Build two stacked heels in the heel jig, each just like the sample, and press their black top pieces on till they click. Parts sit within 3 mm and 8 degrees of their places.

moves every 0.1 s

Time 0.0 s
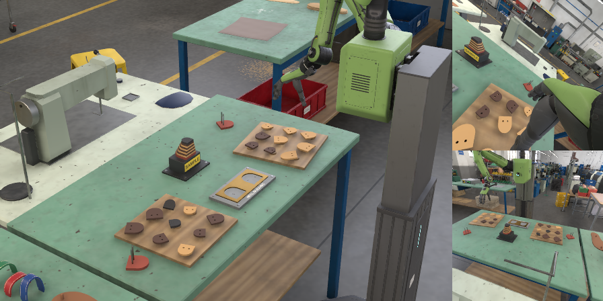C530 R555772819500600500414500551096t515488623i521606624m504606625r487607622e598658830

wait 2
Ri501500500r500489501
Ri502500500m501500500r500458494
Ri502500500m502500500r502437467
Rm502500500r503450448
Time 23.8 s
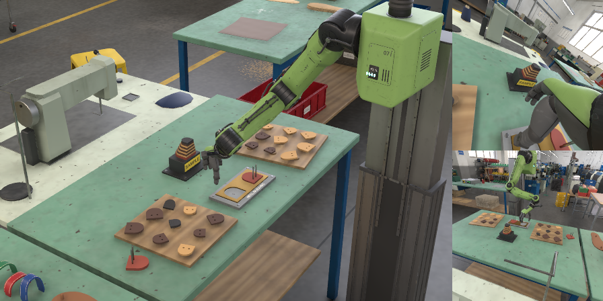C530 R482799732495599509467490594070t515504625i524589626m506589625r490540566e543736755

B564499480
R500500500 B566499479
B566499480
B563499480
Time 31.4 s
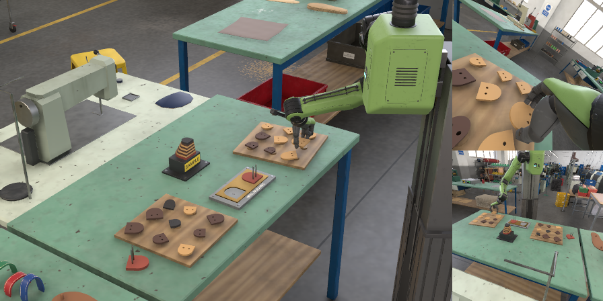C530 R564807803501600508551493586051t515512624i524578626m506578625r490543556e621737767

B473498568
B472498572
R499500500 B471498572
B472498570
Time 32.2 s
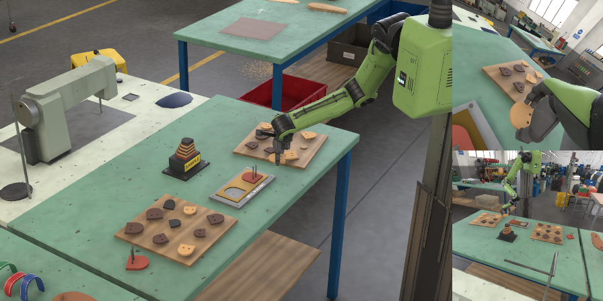C530 R542807773497600508515493599051t515512624i524578626m506578625r490543556e608737761

B493500519
hold
R500501500
hold
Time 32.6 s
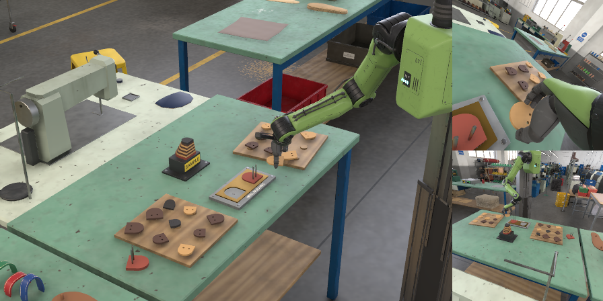C530 R541807770497600508512492599051t515512624i524578626m506578625r490543556e607737761

hold
hold
R499490499501501500500t501533492
R495480498503503501500
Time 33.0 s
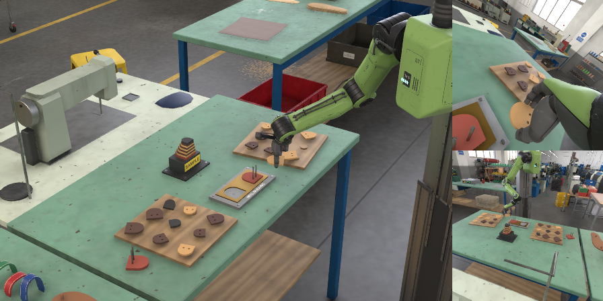C530 R541806770497600509512492599051t515512624i524578626m506578625r490543556e607737761

R482471494503510503500
R468468489502517504500
R459479480498523503500
R458495473495526501500
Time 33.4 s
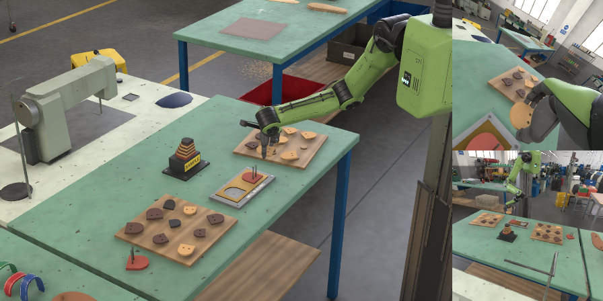C530 R529795765495599511535491593051t514512624i524578626m506578625r490543556e593738754

R467508473493522498500
R480514478494515497500
R492513488496507498500
R499509497
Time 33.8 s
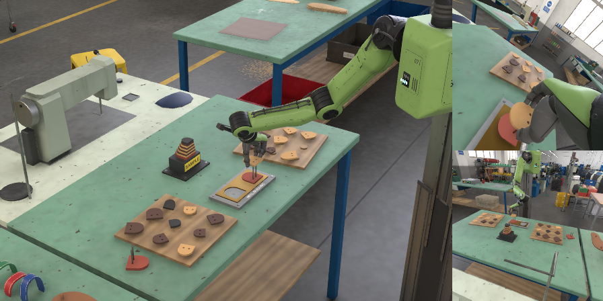C530 R519799756500600504556497583051t514512624i524578626m506578625r490543556e577738740

hold
R500501500
hold
hold
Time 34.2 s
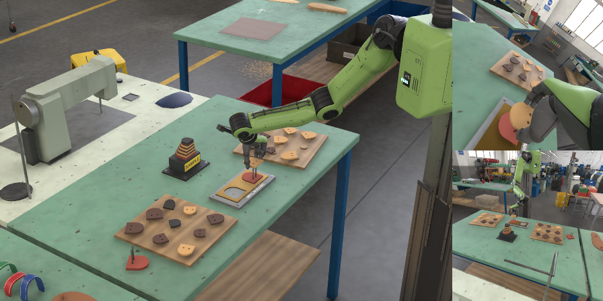C530 R519800756500600503556497583051t514512624i524578626m506578625r490543556e577738739

R500502500500500501500
R500503500500501502500
R500504500
R500503499
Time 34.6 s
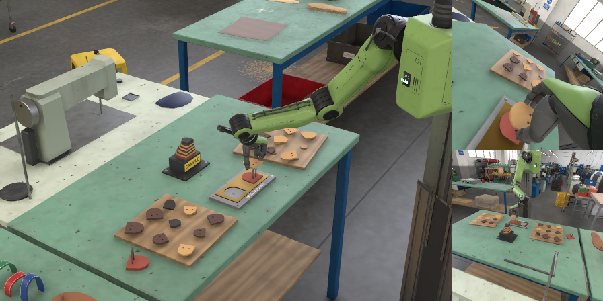C530 R519802756498600503557498582051t514512624i524578626m506578625r490543556e577738739

R500503499
R500503500
R500502500
Rt503533492
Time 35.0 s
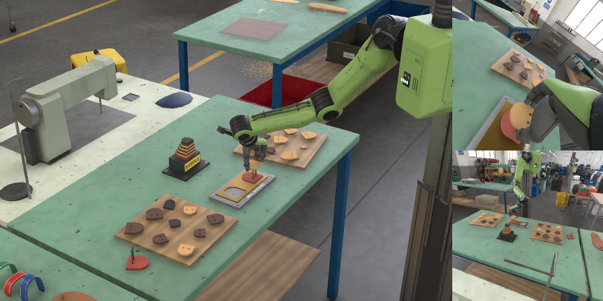C530 R519803756498600503557499582051t514512624i524578626m506578625r490543556e577738739

hold
hold
R500508500499500500500
R500515500
R500518500498500501500
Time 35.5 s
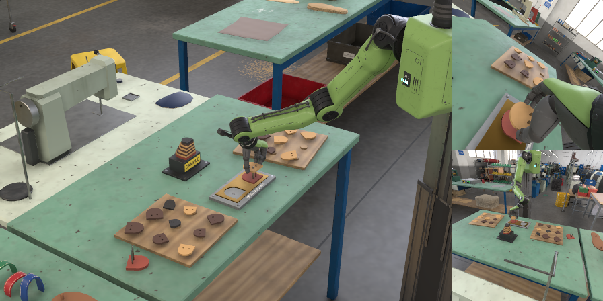C530 R519806756498600502557500582051t514512624i524578626m506578625r490543556e577738738

R500518500
R501517500498499501500
R500515500
R500509500499500501500
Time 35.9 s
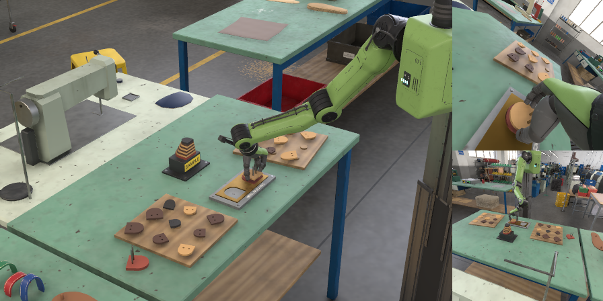C530 R519814756497600499556503583051t514512624i524578626m506578625r490543556e575738736

hold
hold
Rt503525496i499488498m500487497
R500500499t501509499i500496499m500495499
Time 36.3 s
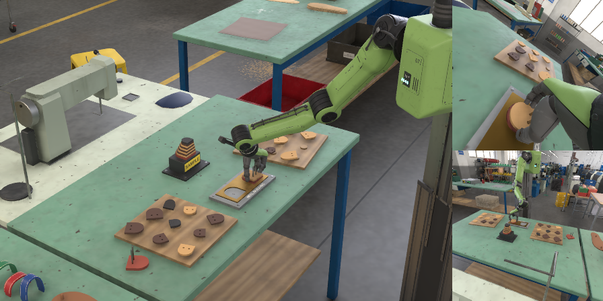C530 R519814756496600499556503582051t515512624i524578626m506578625r490543556e575738736

Rt500499500i500501500m500501500
Rt499498500i500502500m500502500
Rt499497500i500503500m500503500
R499498500t500497500i500504500m500504500
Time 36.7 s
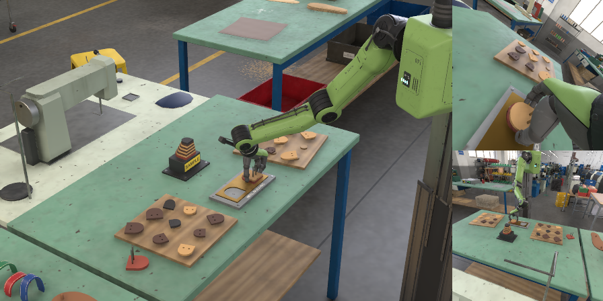C530 R519814756496600499556503583057t514509624i524581625m506580625r490543556e576738736

R500493500501500500500t500493500i500509500m500510500r500498504
R500484500502500499500t500495500i500507500m500507500r500497506
R500467500503500499500t500498500r500497507
R499453505505498499500m500501500r500500506
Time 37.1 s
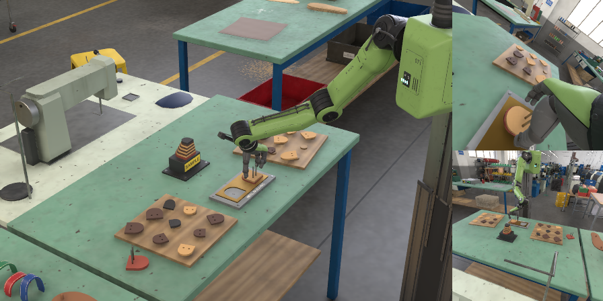C530 R519806756497600502556500583070t514504624i524588625m506589625r490540562e577738738

R500460524505490499500
R499476545506481498500
R499492556505478495500r500500501
R498503555504479493500
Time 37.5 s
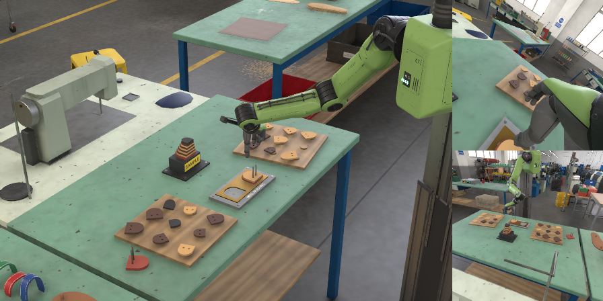C530 R519795772499600509536492593070t514504624i524589625m506589625r490541565e582735751

R499511540502485495500
R500513523500491498500
R501509509500496499500
hold
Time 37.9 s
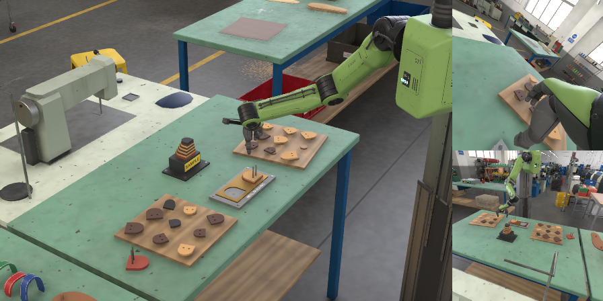C530 R518799784503599511520489597070t514504624i524589625m506589625r490540566e583733755

hold
hold
R500500500 B507500505
B518500514
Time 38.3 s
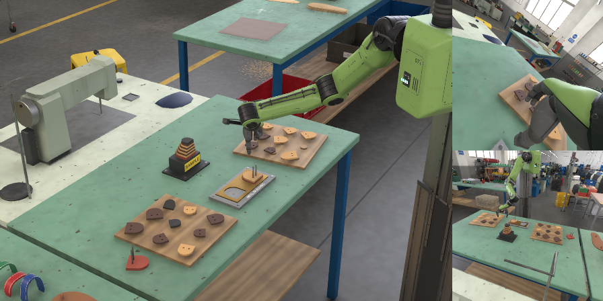C530 R518799784503599511520489597070t514504624i524589625m506589625r490540566e582733755

B531501524
B542501532
B551502537
R498500498 B558502543
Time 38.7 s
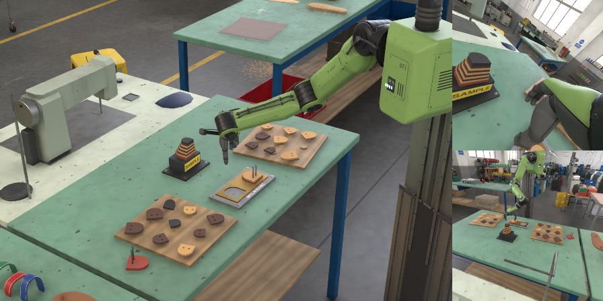C530 R493800763502599511511489599070t514504624i524589625m506589625r490540566e560733741

R500499498500499500500 B563502547
B563503547
B561503548
B557502543
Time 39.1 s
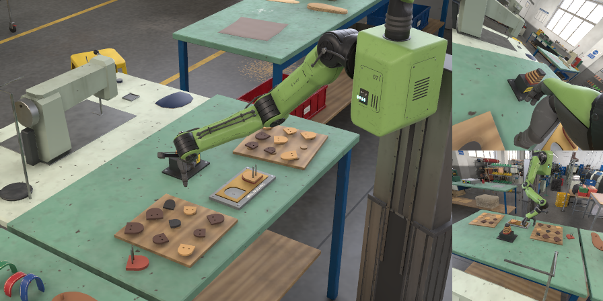C530 R458800727500599511496489599070t514504624i524589625m506589625r490540566e528733715

B551502536
B541501531
R502499502 B529501522
B516500512
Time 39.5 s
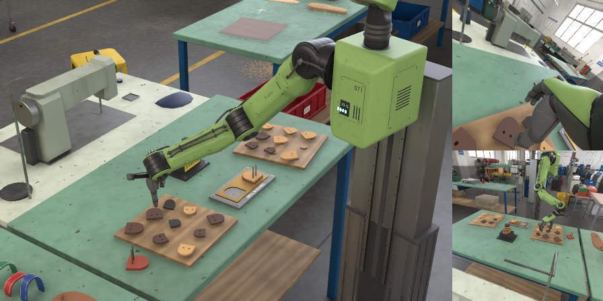C530 R437800700499599511486489598070t514504624i524589625m506589625r490540566e509733695

hold
hold
hold
R500500500500501500500
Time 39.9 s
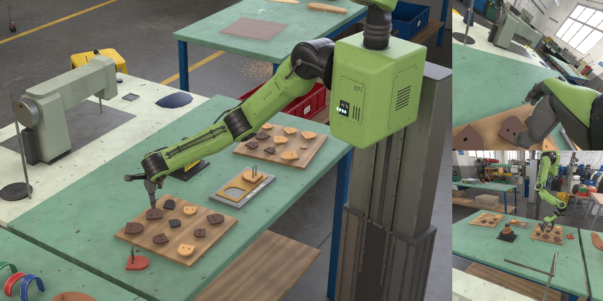C530 R437799700499599511486489598070t514504624i524589625m506589625r490540566e508733694

hold
R499500498500500500500
hold
hold
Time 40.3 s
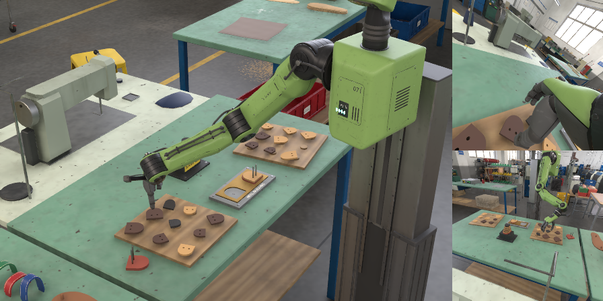C530 R436799699499599511486489598070t514504624i524589625m506589625r490540566e507733694

R501500501
hold
R500507500499500500500
R502523502497500499500
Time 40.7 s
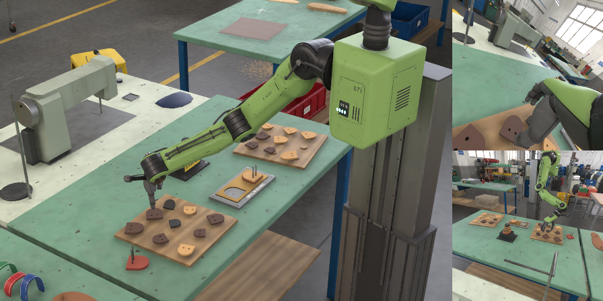C530 R437800700499599511486489598070t514504624i524589625m506589625r490540566e508733694

R503528502496500499500
R502516501
hold
hold
hold
